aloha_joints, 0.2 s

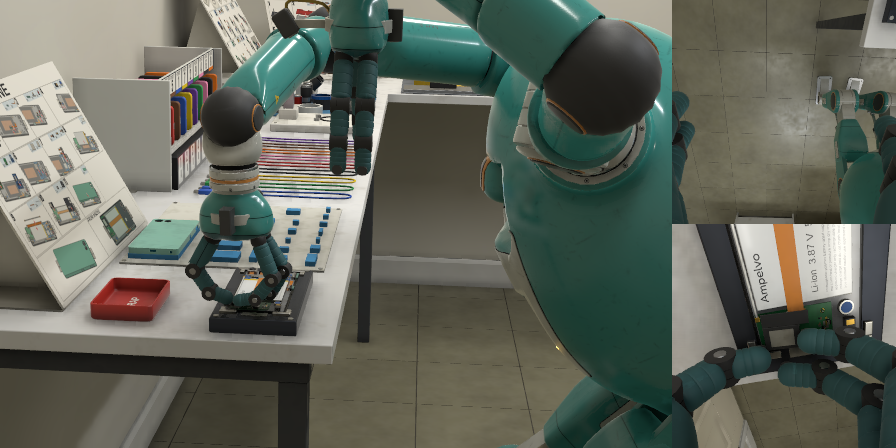R joints 134 10 -96 62 -67 76 83, 473 175 790, -4 0 -100, -99 11 4, 10, tips 0 -17 131, 12 16 131, -12 3 129. L joints 133 117 -63 122 -55 115 -47, 321 382 1038, 0 0 -100, 0 -100 0, 126, tips 0 75 145, 12 -74 147, -12 -74 147. Torso joints 338. Base. Camera 250 1468 1251, 8 -96 -26, -100 -9 2
[2.317, 2.050, -1.107, 2.125, -0.964, 2.004, -0.822, 1.00, 0.000, 0.075, 0.145, 0.012, -0.074, 0.147, -0.012, -0.074, 0.147, 2.344, 0.172, -1.683, 1.084, -1.176, 1.324, 1.441, 0.08, 0.000, -0.017, 0.131, 0.012, 0.016, 0.131, -0.012, 0.003, 0.129, 0.338, 0.000, 0.000, 0.000]

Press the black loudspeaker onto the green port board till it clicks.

[2.317, 2.050, -1.107, 2.125, -0.964, 2.004, -0.822, 1.00, 0.000, 0.075, 0.145, 0.012, -0.074, 0.147, -0.012, -0.074, 0.147, 2.342, 0.171, -1.684, 1.084, -1.178, 1.322, 1.441, 0.00, 0.000, -0.013, 0.128, 0.012, 0.011, 0.129, -0.012, 0.003, 0.129, 0.338, 0.000, 0.000, 0.000]
